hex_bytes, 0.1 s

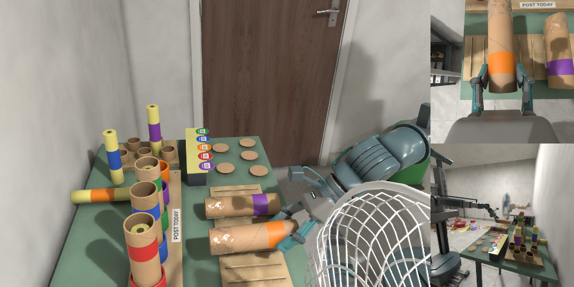R 131 523 512, -68 73 -6, -11 -2 99, 51. Base. Camera 599, 0 51 86, 100 0 0

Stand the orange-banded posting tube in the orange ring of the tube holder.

88986877A7FA76274F807800800800
